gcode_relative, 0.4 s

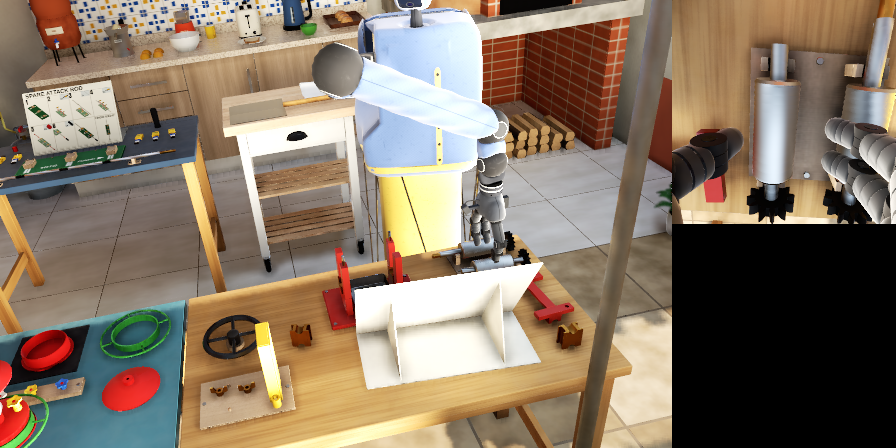R 522 160 102, 0 0 -100, -97 -26 0, 68, tips 0 -46 177, 15 44 178, -15 45 178. Base. Camera 1887 -82 1039, -85 -11 -52, -7 99 -11

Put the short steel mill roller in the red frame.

G91 G1 X4.3 Y15.9 Z-36.4 A0.0 B0.0 C0.0 S58.4
M100 (thumb) 0.0 5.3 0.0
M100 (index) 0.0 -5.9 -0.3
M100 (middle) 0.0 -5.4 0.0
